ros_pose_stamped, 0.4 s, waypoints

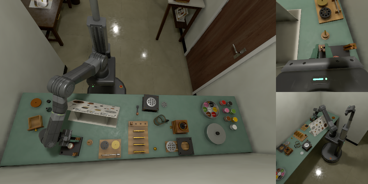R 649 -153 893, 9 62 -78, 99 -14 0, 19. Base. Camera 700 159 2003, -37 15 -92, 5 99 14
pose: {position: {x: 0.6485, y: -0.1527, z: 0.8926}, orientation: {x: -0.712, y: -0.619, z: -0.250, w: 0.217}}
gripper: {position: 0.0195}
base: {forward: 0.0000, left: 0.0000, turn_left: 0.000}

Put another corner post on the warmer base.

pose: {position: {x: 0.6486, y: -0.1531, z: 0.8905}, orientation: {x: -0.713, y: -0.619, z: -0.250, w: 0.216}}
gripper: {position: 0.0000}
base: {forward: 0.0002, left: -0.0003, turn_left: 0.000}
